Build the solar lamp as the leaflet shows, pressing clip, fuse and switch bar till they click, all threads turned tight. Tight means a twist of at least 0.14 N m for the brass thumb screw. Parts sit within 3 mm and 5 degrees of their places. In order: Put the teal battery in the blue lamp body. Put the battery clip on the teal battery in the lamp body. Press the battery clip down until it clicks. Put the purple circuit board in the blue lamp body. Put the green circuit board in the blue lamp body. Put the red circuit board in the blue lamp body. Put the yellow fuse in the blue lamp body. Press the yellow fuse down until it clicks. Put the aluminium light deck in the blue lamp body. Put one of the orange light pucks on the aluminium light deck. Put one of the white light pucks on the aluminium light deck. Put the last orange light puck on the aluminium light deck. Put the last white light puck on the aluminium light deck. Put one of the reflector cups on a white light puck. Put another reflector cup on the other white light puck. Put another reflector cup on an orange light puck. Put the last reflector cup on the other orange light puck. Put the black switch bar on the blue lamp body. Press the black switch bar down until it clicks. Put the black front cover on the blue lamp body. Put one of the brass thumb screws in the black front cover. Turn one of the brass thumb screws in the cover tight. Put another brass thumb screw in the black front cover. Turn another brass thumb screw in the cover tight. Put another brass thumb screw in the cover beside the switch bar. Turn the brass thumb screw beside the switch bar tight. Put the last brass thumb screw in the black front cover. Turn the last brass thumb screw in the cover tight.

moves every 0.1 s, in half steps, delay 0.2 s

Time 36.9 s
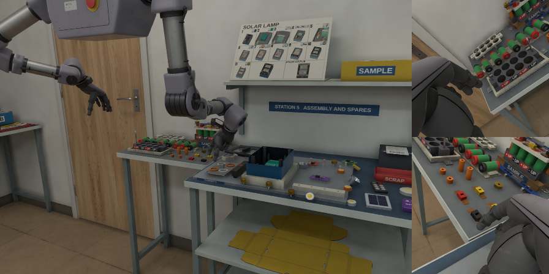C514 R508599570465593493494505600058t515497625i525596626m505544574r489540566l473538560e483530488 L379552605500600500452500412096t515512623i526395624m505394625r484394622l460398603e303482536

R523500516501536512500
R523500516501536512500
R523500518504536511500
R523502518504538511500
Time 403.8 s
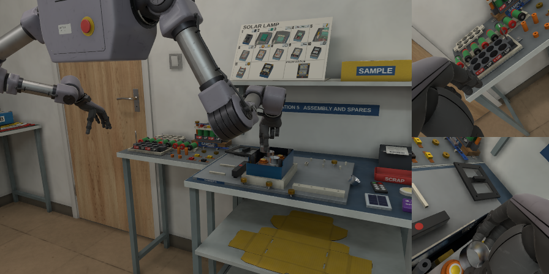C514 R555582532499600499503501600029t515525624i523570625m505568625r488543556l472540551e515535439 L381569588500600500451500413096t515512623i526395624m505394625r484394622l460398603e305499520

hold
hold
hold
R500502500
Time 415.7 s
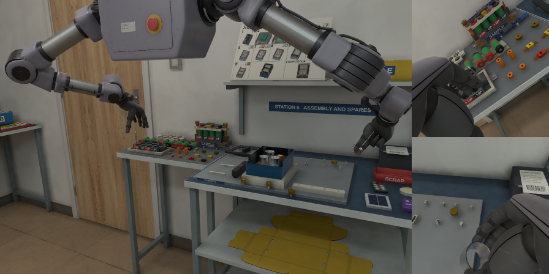C514 R633578510451584522563516576030t514523624i522567625m505568625r488543556l472540551e585507428 L424569587500600500451500413096t515512623i526395624m505394625r484394622l460398603e347500520

B500503500
B500509500
B500519500
B499529500
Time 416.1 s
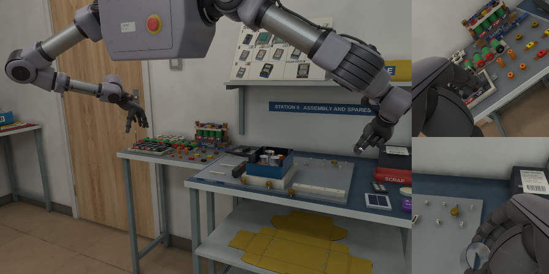C514 R633578510451584522562516576030t514523624i522567625m505568625r488543556l472540551e584507429 L423569588500600500451500413096t515512623i526395624m505394625r484394622l460398603e346500520

B499540500
B499548500
B499555500
B499561500
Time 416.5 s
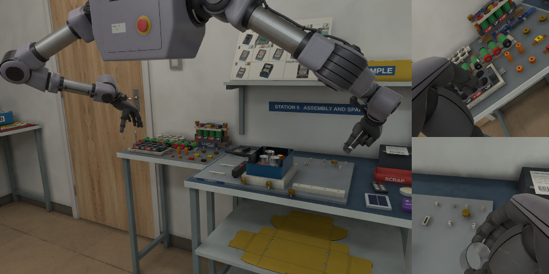C514 R622578516451584522562516576030t514523624i522567625m505568625r488543556l472540551e571507436 L412569594500600500451500413096t515512623i526395624m505394625r484394622l460398603e333500527

B499567500
B499570500
B499571500
B499572500
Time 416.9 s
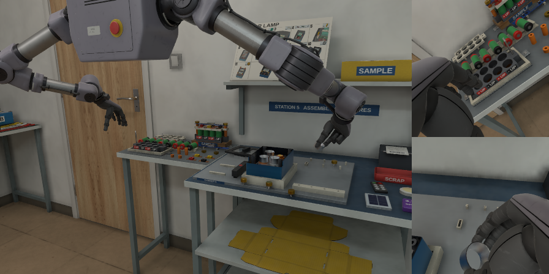C514 R598578529451584522562516576030t514523624i522567625m505568625r488543556l472540551e547507449 L389569606500600500451500413096t515512623i526395624m505394625r484394622l460398603e309500540

Rt502510498 B499572500
B499569500
B499565500
B500559500
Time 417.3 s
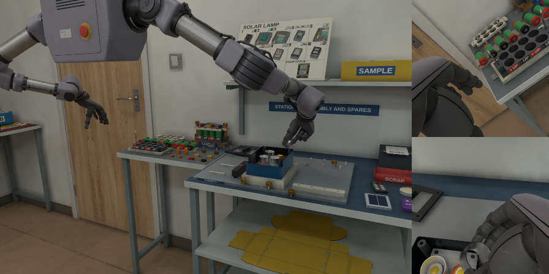C514 R572578544451584522562516576030t515523624i522567625m505568625r488543556l472540551e521507463 L363569621500600500451500413096t515512623i526395624m505394625r484394622l460398603e283500555

B500553500
B499546500
B499537500
B500527500
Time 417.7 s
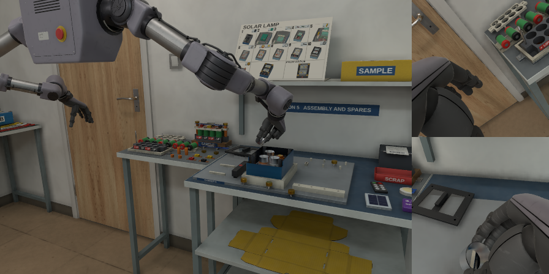C514 R552578555451584522563516576030t515523624i522567625m505568625r488543556l472540551e502507474 L342569633500600500451500413096t515512623i526395624m505394625r484394622l460398603e263500566

B500517500
B500507500
hold
hold
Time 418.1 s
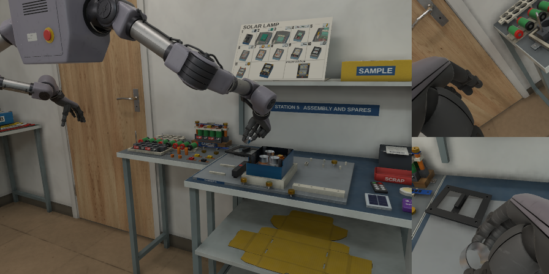C514 R542578561451584522562516576030t515523624i522567625m505568625r488543556l472540551e494507478 L333569638500600500451500413096t515512623i526395624m505394625r484394622l460398603e256500570

hold
hold
hold
hold
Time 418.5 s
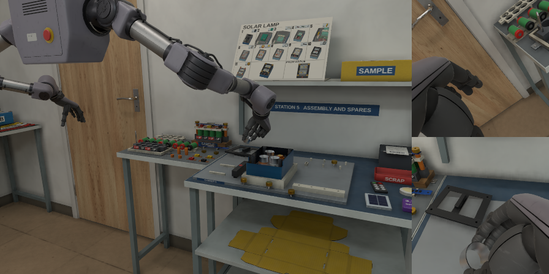C514 R543578560451584522562516576030t515523624i522567625m505568625r488543556l472540551e495507478 L333569637500600500451500413096t515512623i526395624m505394625r484394622l460398603e257500569

R507498495497516496500
R512498488494532495500
R514496485495538493500i499492498m500498500
R513496486495538493500
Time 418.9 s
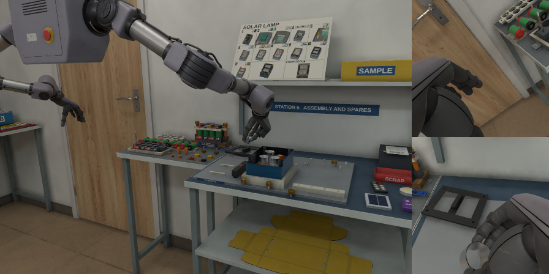C514 R544577559455586525571516569030t515523624i522567625m505568625r488543556l472540551e494504475 L333569637500600500451500413096t515512623i526395624m505394625r484394622l460398603e257500569

R514494489495538493500
R512496488495540493500
R514496489495540493500
R512496488495540493500
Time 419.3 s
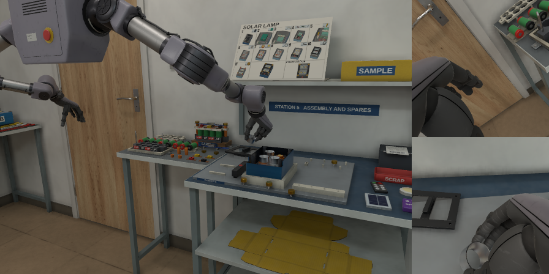C514 R548576557468589532587515547030t515523624i522567625m505568626r488543556l472540551e492502470 L333569637500600500451500413096t515512623i526395624m505394625r484394622l460398603e257500569

R515496487494540495500
R515498487494540495500
R516500490493540496500
R516500490491540496500
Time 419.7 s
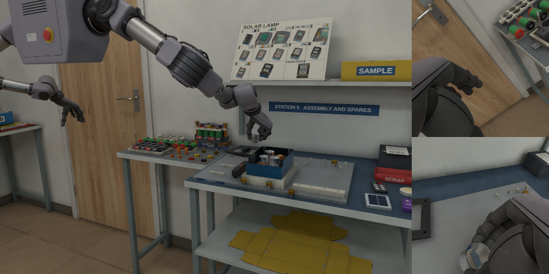C514 R551576554481592535597513520030t515523624i522567625m505568626r488543556l472540551e489505468 L333569637500600500451500413096t515512623i526395624m505394625r484394622l460398603e257500569

R516500490490538497500
R514502489492538498500
R514502489492538498500
R516502490491540500500
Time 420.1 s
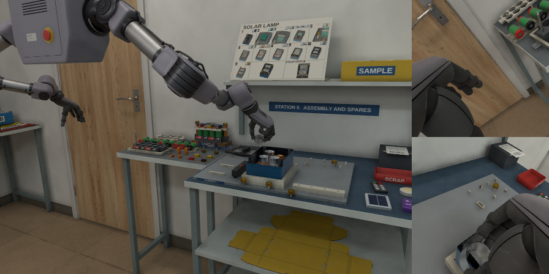C514 R555576552492594533599511492030t515523624i522567625m505568626r488543556l472540551e485513472 L333569637500600500451500413096t515512623i526395624m505394625r484394622l460398603e257500569

R516502490490540502500
R516502490490540502500
R516504490490538502500
R515504492490538502500
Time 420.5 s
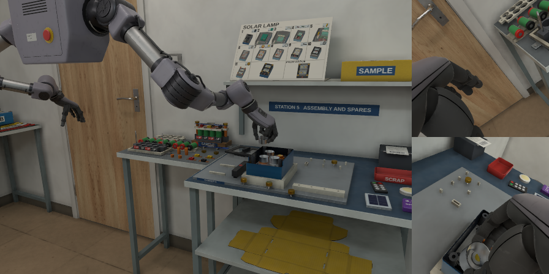C514 R558576549501596528593510464030t515523624i522567625m505568626r488543556l472540551e482522481 L333569637500600500451500413096t515512623i526395624m505394625r484394622l460398603e257500569

R517504493490538502500
R518502491490540502500
R518502491489540504500
R516502490489540504500
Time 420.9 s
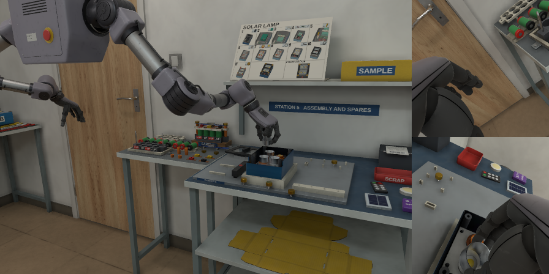C514 R562577547506598521579509439030t515523624i522567625m505568626r488543556l472540551e481528493 L333569637500600500451500413096t515512623i526395624m505394625r484394622l460398603e257500569

R516502490491538505500
R519504489493538505500
R519502489493538505500
R518502491493538505500
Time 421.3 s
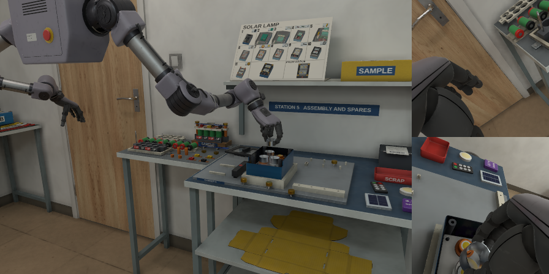C514 R565578545507599514559507419030t515523624i522567625m505568626r488543556l472540551e483529506 L333569637500600500451500413096t515512623i526395624m505394625r484394622l460398603e257500569

R518502491492540507500
R519504489494540508500
R520506490493540505500
R519512489493536505500
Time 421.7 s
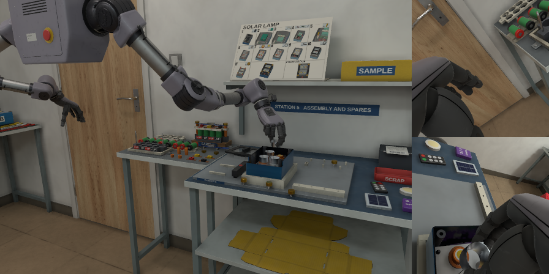C514 R569578543505600507534505406030t515523624i522567625m505568626r488543556l472540551e488526520 L333569637500600500451500413096t515512623i526395624m505394625r484394622l460398603e257500569

R512532495496526505500
R506548496498516504500
R502538496
hold
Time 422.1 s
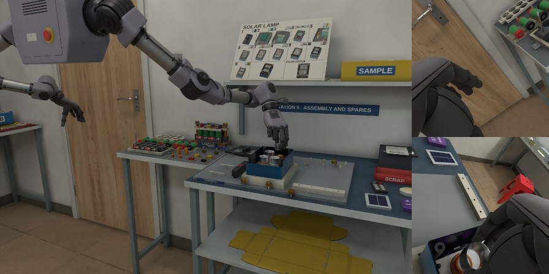C514 R572584541503600504514503401030t515523624i522567625m505568626r488543556l472540551e492518534 L333569637500600500451500413096t515512623i526395624m505394625r484394622l460398603e257500569

R501502498
hold
hold
hold
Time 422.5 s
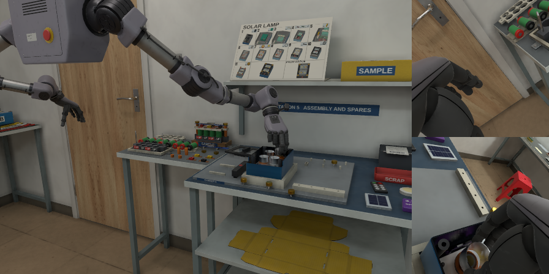C514 R572586541503600503514503401030t515523624i522567625m505568626r488543556l472540551e492517536 L333569637500600500451500413096t515512623i526395624m505394625r484394622l460398603e257500569

R500502500
R499506502497500501500
R499508502
R499508502
R501508498
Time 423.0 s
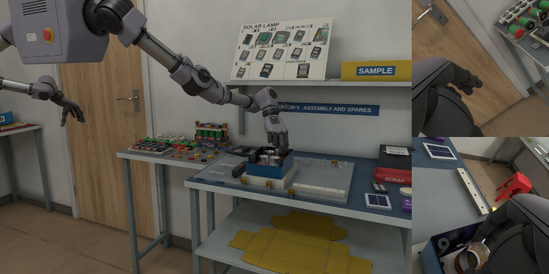C514 R572587541502600502514502401030t515523624i522567625m505568626r488543556l472540551e493516538 L333569637500600500451500413096t515512623i526395624m505394625r484394622l460398603e257500569

R500510500
R501510503
R500510500
R498508499
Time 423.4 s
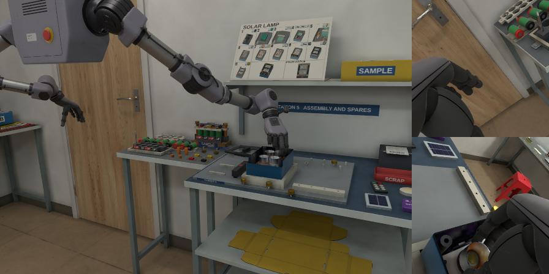C514 R572589541502600502514502401030t515523624i522567625m505568626r488543556l472540551e493515540 L333569637500600500451500413096t515512623i526395624m505394625r484394622l460398603e257500569

hold
hold
R500500500
hold
hold
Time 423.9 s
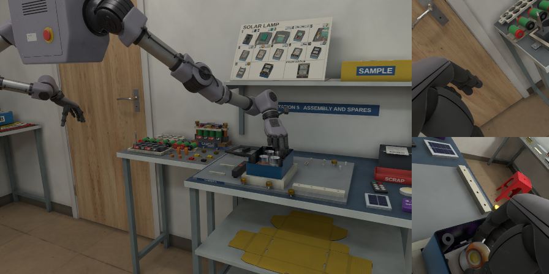C514 R572590541502600502514502401030t515523624i522567625m505568625r488543556l472540551e493514540 L333569637500600500451500413096t515512623i526395624m505394625r484394622l460398603e257500569

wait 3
Rt500506499i500495499m500498500
Rt500501500i500499500m500499500
Rt500499500i500501500m500501500
hold
Rt500499500i500501500m500502500
Ri500501500
Rt500496500i500504500m500504500
Ri501507500m500506500r500498504l500498503
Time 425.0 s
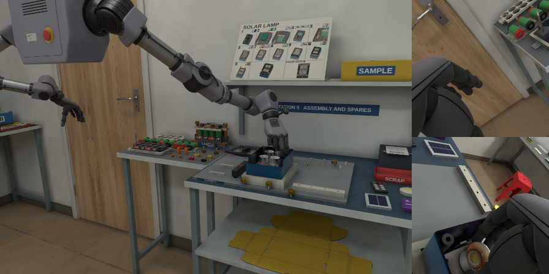C514 R572590541502600502514502401033t514521624i522569626m505570626r488543556l472540551e493514540 L333569637500600500451500413096t515512623i526395624m505394625r484394622l460398603e257500569

Ri501505500r500497506l500499504
Rt501500500m500503500r500497507l500499504
Rr500499506l500499505
Rr500500504l500499504
